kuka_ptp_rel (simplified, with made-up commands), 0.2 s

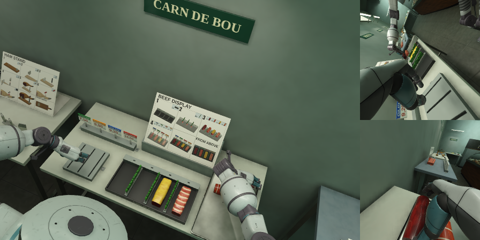R joints 86 39 -86 78 32 -87 136, 875 -358 61, 37 -1 -93, 10 -99 5, 119, tips 22 -27 144, 30 145 144, 6 145 145. L joints 16 99 -26 114 137 -30 -111, 546 461 144, 50 2 -87, -5 100 0, 23, tips 21 -36 153, 30 -79 154, 6 -79 155. Torso joints 523. Base. Camera -109 -258 1492, 63 20 -75, 41 -90 11

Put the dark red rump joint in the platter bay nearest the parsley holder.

R: PTP_REL {A1 -0.66, A2 -0.38, A3 0.05, A4 -0.67, A5 -0.47, A6 0.53, A7 0.24}
L: PTP_REL {A1 0.10, A2 0.06, A3 -0.16, A4 0.03, A5 0.14, A6 0.05, A7 -0.14}
L: GRIP(22.8)
